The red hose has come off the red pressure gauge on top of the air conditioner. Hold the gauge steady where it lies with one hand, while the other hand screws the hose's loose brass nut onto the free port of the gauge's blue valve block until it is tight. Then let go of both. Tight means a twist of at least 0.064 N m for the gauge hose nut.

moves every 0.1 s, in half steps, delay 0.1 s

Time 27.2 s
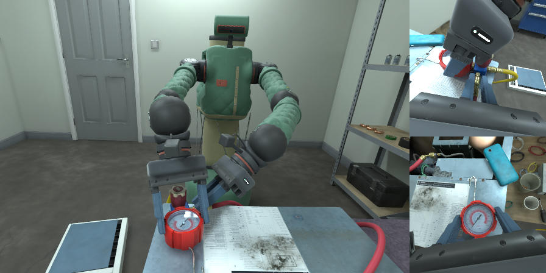C519 R495574335520585451407501464075e464543488 L500576354427561469471513595015e589539490

L507494505463498489500
R504494505 L505496503446498482500
L504496505445500480500
R502494506 L502496506456500484510
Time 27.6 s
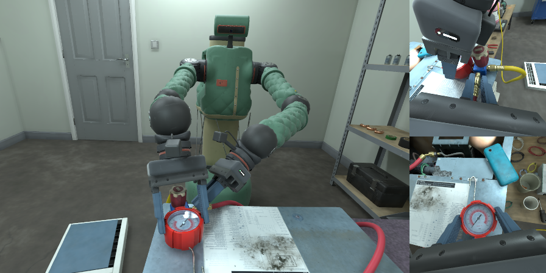C519 R496574336519585451407500464075e464543488 L500576354433555451472543586015e601544490

L501494504485500494506
R499494506 L501492504513500503500
L501494504537500511500
L504492502552502516500
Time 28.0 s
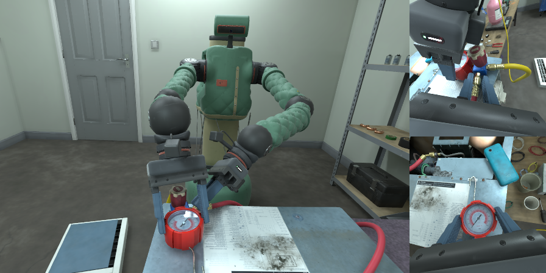C519 R495574336520585451407501464075e464543488 L500576354434555449473546585021e606545490

L504492505550502516500
L502492509536500512479
L505494509514498504500
R502496506 L505494506489498496500
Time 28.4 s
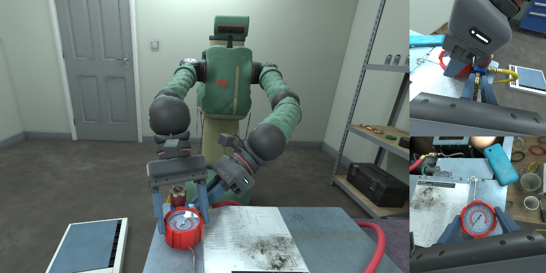C519 R495574336520585451407501464075e464543488 L500576354427561469471514595015e590539490

L507496505467500488500
R504494505 L505496503448500484500
L504496505446498482500
R502494506 L504496505457500486500e518528506
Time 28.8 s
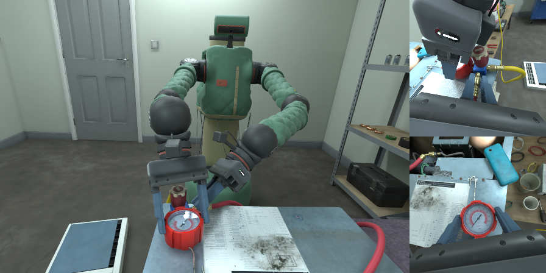C519 R496574336519585451407500464075e464543488 L500576354432557455472537589015e601543490

L501494504471502490500
R499496506
Re539480494 L501494504496500498500
hold
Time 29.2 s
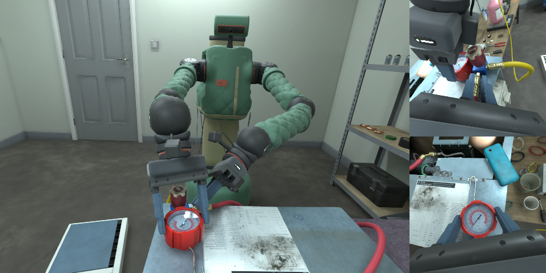C519 R495574335520585451407501464075e464543488 L500576354435551443476557579015e608546491

hold
L504494505501500502510
R502494506 L503494503514500504507
L503492503528498508500
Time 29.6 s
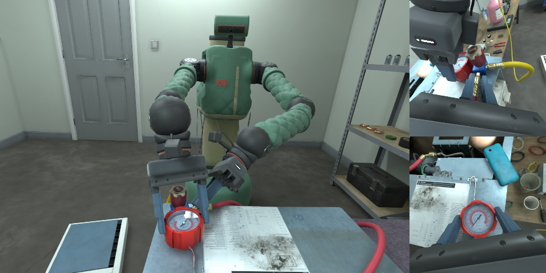C519 R496574336520585451407501464075e465544488 L500576354435551443476557579016e608546491

L501492504543498514500
L505490503554500518500
L502494506547502516500
R499494506 L502496509532500510479
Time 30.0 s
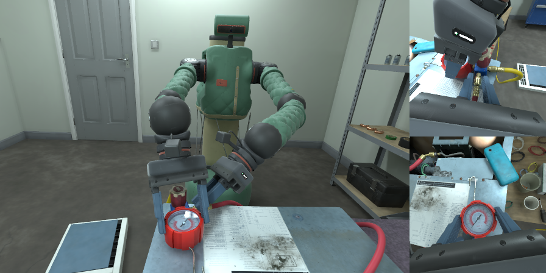C519 R496574336520585451407501464075e464544488 L500576354429560463471523593022e597542490

L502494509507500502500
R502494506 L505494506482498494500
L507496505460498486500
R504494505 L505496503446500482500
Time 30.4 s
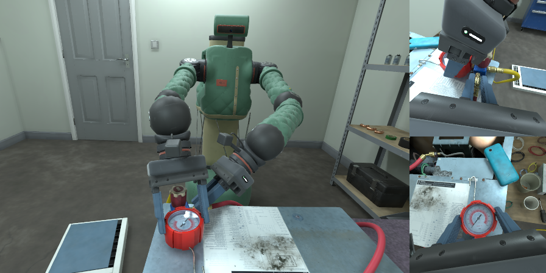C519 R496574336520585451407501464075e465544488 L500576354428560465471520594015e593541490

L504496505449500482500
R499494506 L502496506460500486510
L501494504489500496506
L501492504518500506500
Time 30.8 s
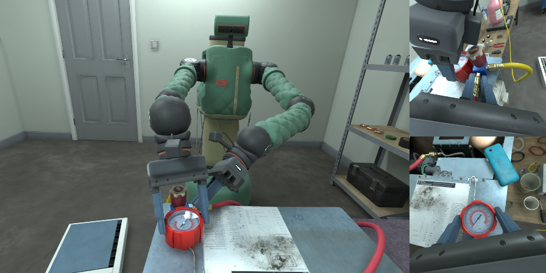C519 R496574336520585451407501464075e465543488 L500576354435552444475554580017e607545491

L503492503540500511500
L505492503552502516500
L502492506550502516500
L502494509535500510479
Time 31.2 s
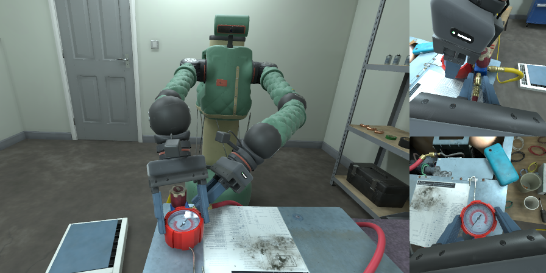C519 R496574336520585451407501464075e464543488 L500576354429560463471524593021e597542490

L502494509510498502500
L505494506483498496500
L507494505461500488500
R504494505 L505496503448500484500
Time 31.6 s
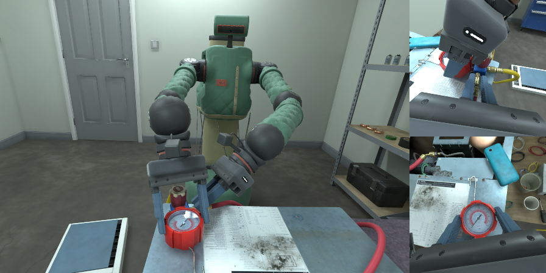C519 R496574336520585451407501464075e465544488 L500576354429560463471523593015e592540490

L504496505449498482500
R502494506 L504496505459500485510
L502494506484500493507
R499494506 L501494504514500504500
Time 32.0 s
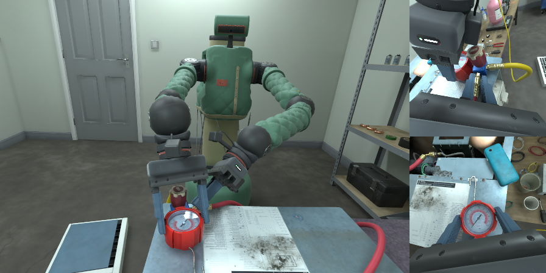C519 R496574336520585451407501464075e465543488 L500576354435552445475554580015e607544490

L503492503536500512500
L503492503550500516500
L505492503550500516500
L502492509537500511478
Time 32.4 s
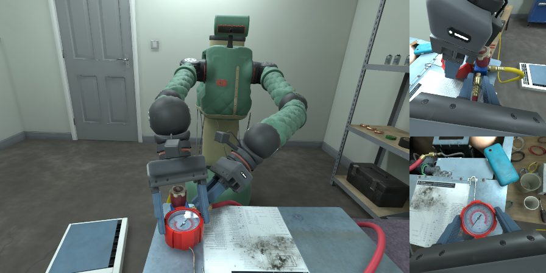C519 R496574336520585451407501464075e464543488 L500576354430560461471526592022e598542490

L505494509514500504500
R502496506 L504494507487500497500
L507494505468498490500
R504494505 L504494505452498483500
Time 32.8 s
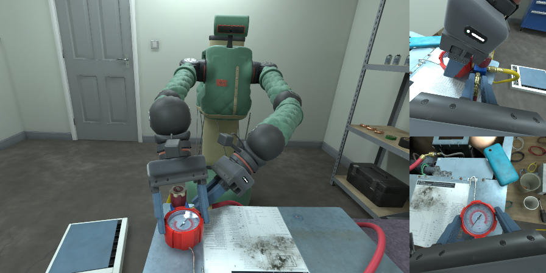C519 R495574336519585451407500464075e464544488 L500576354429560464471521593015e592540490

L504496505446500482500
R502494506 L502496506455502486500
L501494504478502492510
R499494506 L501492504508500501506
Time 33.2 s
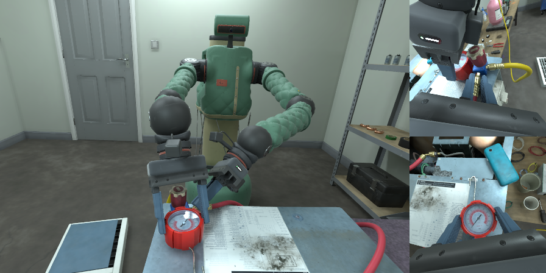C519 R496574336519585451407500464075e465543488 L500576354435552445475554580015e607544490

L501492502533500509500
L501492502550500516500
L504492505551500518500
L505492509539500512500
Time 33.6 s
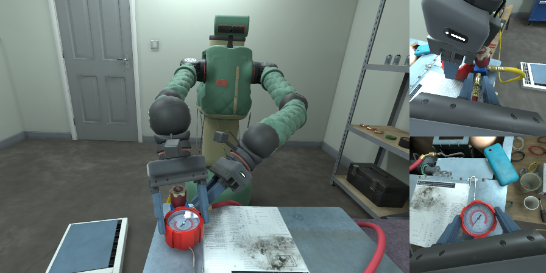C519 R495574336520585451407501464075e464543488 L500576354430560460471528592021e599542490

L505494509518500506479
R502494506 L504496507493500498500
L504496505471498490500
L505496503453498484500
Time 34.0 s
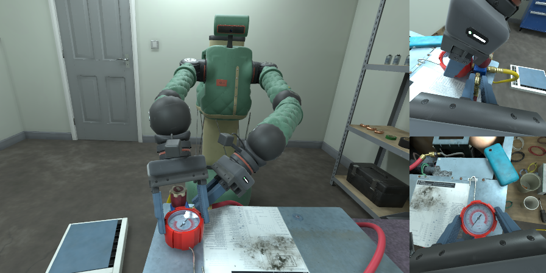C519 R496574336519585451407500464075e465543488 L500576354429560465471520594015e591539490

R502494506 L504496505448500484500
L501496504455500486500
L501496504467500488500
R499496506 L501496504484502493500
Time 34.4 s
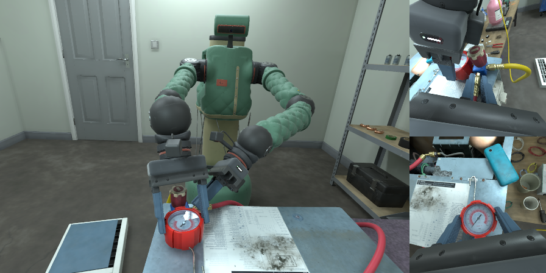C519 R496574336519585451407500464075e464543488 L500576354435552445474553581015e607544490

L501496504495502497500
hold
hold
L503494503514500504510
R502494506 L503492503530500509507
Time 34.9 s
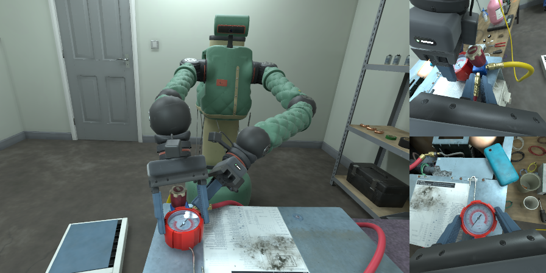C519 R495574335519585451407500464075e465543488 L500576354435550443476557578015e608544490

L503492500544500513500
L504492502550498516500
L502492506545498514500
R501494507 L505494509532500510479
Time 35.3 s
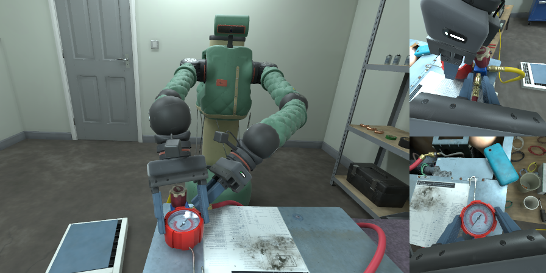C519 R495574336519585451407501464075e464543488 L500576354431559457472533590022e597541490

L502494509507500502500
L505494506482500494500
R504494505 L505496503460498486500
L505496503446498482500
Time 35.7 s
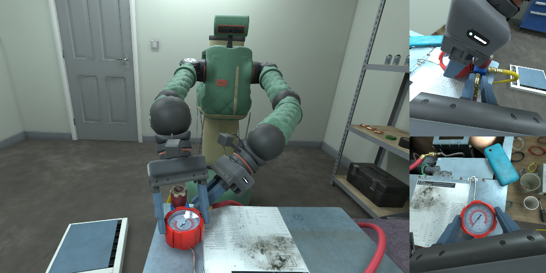C519 R496574336519585451407501464075e464544488 L500576354428561465471520594015e593539490

L504496505448500484500
R499494506 L502496506461502488510
L501496504488500495506
R497494505 L501492504517500504500
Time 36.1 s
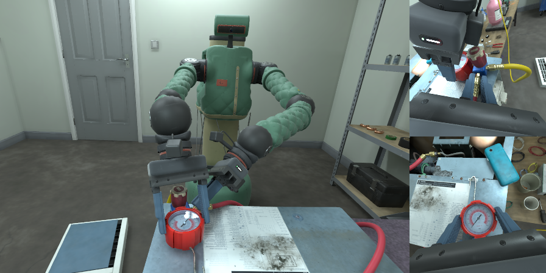C519 R496574336520585451407500464075e465543488 L500576354434552445475554581023e607543490

L501492502539500512500
R499496506 L504492502552500516500
L504492505550500516500
L503494510535500510479
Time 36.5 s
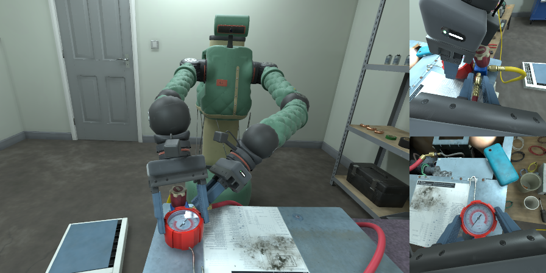C519 R495574336520585451407501464075e464544488 L500576354430559459472529591021e597541490

L503494510511500504500
R502494506 L504494505486500496500
L505496503464498488500
R504494505 L504496505449498482500
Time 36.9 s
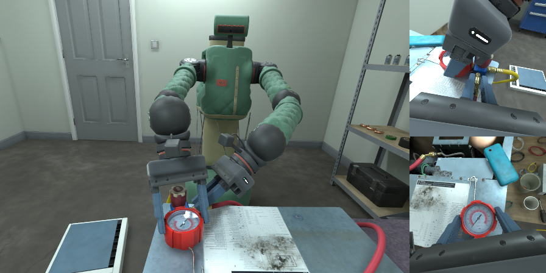C519 R495574336519585451407500464075e464544488 L500576354428560466471519594015e592539490

L504496505449500482500
L502496506456502484510
R499494506 L501496504481502492506
L501494504510500502500
